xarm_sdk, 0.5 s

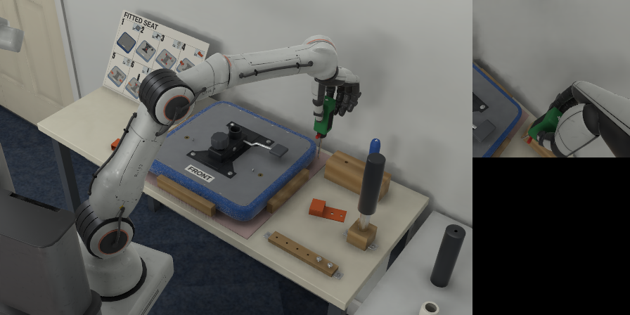R 684 -355 273, 1 -3 -100, 99 -13 1, 35, tips 30 39 176, 30 96 178, 5 94 178, -18 89 173, -39 92 155. Base. Camera -748 -687 1298, 71 30 -64, 40 -92 0
arm.set_servo_cartesian([684.1, -355.3, 272.6, 179.2, 1.5, 82.5])
arm.set_gripper_position(216)
arm.move_thumb(29.7, 39.2, 176.4)
arm.move_index(29.6, 96.3, 178.2)
arm.move_middle(5.0, 94.1, 177.9)
arm.move_ring(-17.6, 88.9, 172.8)
arm.move_little(-39.3, 92.0, 154.9)
base.move(0.0, 0.0, 0.0)

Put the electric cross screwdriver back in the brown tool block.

arm.set_servo_cartesian([726.8, -426.9, 267.3, 178.0, 2.4, 78.4])
arm.set_gripper_position(123)
arm.move_thumb(30.8, 72.3, 165.4)
arm.move_index(28.2, 75.9, 172.1)
arm.move_middle(5.7, 83.8, 174.1)
arm.move_ring(-18.2, 89.6, 172.8)
arm.move_little(-39.3, 92.5, 154.9)
base.move(-0.1, 0.0, 0.0)
